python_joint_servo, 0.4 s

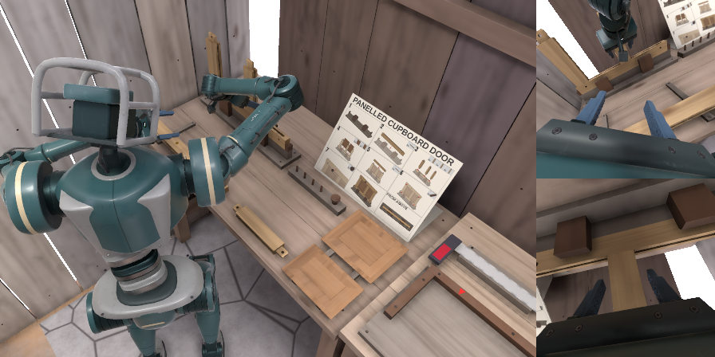R joints 115 54 -126 108 -125 91 -63, 513 -407 160, 36 -65 -67, 88 48 0, 73. L joints 62 26 -76 114 -135 32 -13, 429 -126 168, 32 -89 -33, -82 -9 -56, 67. Torso joints 345. Base. Camera -730 -200 1170, 64 -14 -75, -21 -98 1
right.servo_j([2.013, 0.937, -2.206, 1.881, -2.177, 1.581, -1.102])
right.gripper.move(0.073)
left.servo_j([1.082, 0.461, -1.328, 1.990, -2.360, 0.558, -0.228])
left.gripper.move(0.067)
torso.move(0.345)
base.move(0.000, 0.000, 0.000)

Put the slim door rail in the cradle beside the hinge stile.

right.servo_j([2.030, 0.892, -2.158, 1.975, -2.103, 1.680, -1.022])
